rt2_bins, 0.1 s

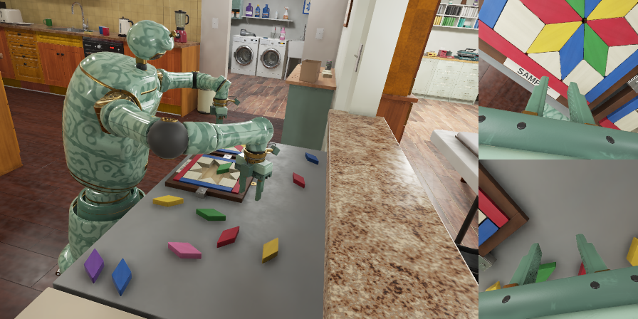R 560 -312 80, -1 1 -100, 74 -67 -1, 53. L 457 237 85, -1 -1 -100, 19 -98 1, 29. Base. Camera 434 -1143 592, 9 90 -43, 99 -6 8

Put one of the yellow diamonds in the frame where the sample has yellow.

0 134 105 128 128 128 119 133 128 128 128 128 128 128 187 128 128 128
